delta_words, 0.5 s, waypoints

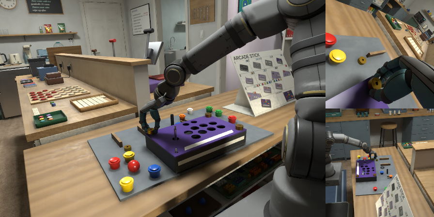R -56 279 628, 1 100 -1, -82 1 58, 18, tips 10 24 104, 20 55 104, 5 53 105. Base. Camera 358, -2 31 95, 100 6 0

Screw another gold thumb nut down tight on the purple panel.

R left 1 up 1 tipaway 1 cw 45 close 14t504510498i500498501m500496498 B500500500
